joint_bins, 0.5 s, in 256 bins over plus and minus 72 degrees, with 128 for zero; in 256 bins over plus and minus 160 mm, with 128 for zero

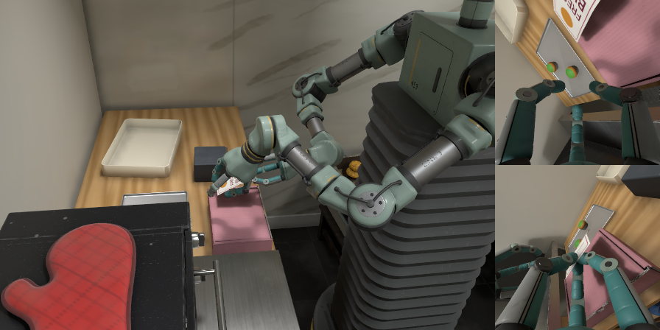R joints 49 26 -103 109 4 -110 -41, 532 -83 149, 97 -1 -25, -25 0 -97, 0, tips 0 -7 146, 5 4 146, -6 4 146. L joints 51 16 -51 89 63 -95 68, 634 33 189, 50 -25 -83, -83 14 -55, 44, tips 0 29 146, 26 -15 147, -26 -15 146. Torso joints 495. Base. Camera 697 952 870, -12 -83 -55, -99 13 3

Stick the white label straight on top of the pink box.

125 114 130 117 130 126 128 18 128 128 128 128 128 128 128 128 128 129 117 128 103 122 141 123 79 128 128 128 128 128 128 128 128 128 127 128 128 128
